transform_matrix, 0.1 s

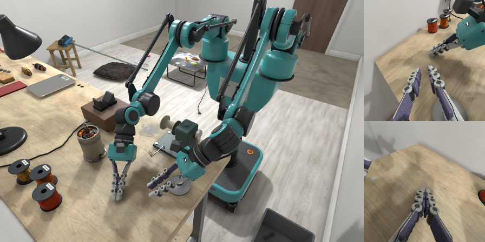R 923 -13 899, 66 39 -64, 51 -86 0, 0. L 861 97 954, 62 -50 -61, -62 -78 2, 20. Camera 1118 376 1514, -63 -45 -63, -59 81 1
right matrix: 0.551 0.513 0.658 0.923 0.329 -0.858 0.394 -0.013 0.767 0.000 -0.642 0.899; gripper: 0.000
left matrix: 0.485 -0.619 0.617 0.861 -0.367 -0.785 -0.499 0.097 0.794 0.016 -0.608 0.954; gripper: 0.020

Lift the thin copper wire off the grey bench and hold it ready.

right matrix: 0.553 0.512 0.657 0.925 0.333 -0.859 0.389 -0.015 0.764 0.003 -0.646 0.896
left matrix: 0.548 -0.519 0.656 0.901 -0.335 -0.855 -0.396 0.080 0.767 -0.003 -0.642 0.951
